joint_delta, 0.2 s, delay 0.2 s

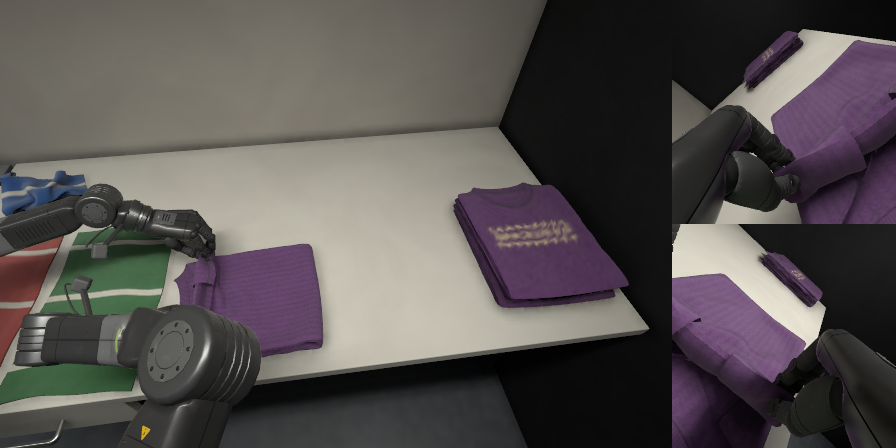R joints 119 -11 -106 105 75 -115 147, 426 43 877, 26 -20 -95, 74 -58 33, 3, tips 16 33 125, 21 51 126, 4 50 127, -13 49 122, -28 49 109. L joints 83 56 -70 98 100 -44 -23, 577 166 876, 19 -27 -94, -53 78 -33, 3, tips 15 -34 125, 22 -52 126, 3 -52 126, -13 -48 122, -27 -49 109. Torso joints 172. Base. Camera 310 -341 1525, 57 35 -75, 52 -86 0

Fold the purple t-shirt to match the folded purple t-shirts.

R491485488494494496511497t504538482i498477489m501488493r500499499l500500500 L482508504504506515483497t505462481i497522490m502512493r500501499l500500500 B500500500
